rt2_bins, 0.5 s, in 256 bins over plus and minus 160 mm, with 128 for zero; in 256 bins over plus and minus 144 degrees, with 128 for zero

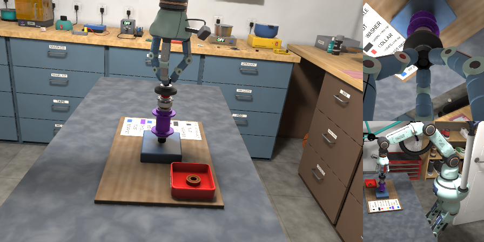R 561 94 1070, -1 0 -100, -92 -40 1, 15, tips 0 -16 146, 13 8 147, -14 8 146. Base. Camera 606 -622 1271, 0 92 -40, 99 4 9

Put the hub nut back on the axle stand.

0 128 128 128 128 128 176 211 128 122 129 133 131 129 124 130 129 128 128 128
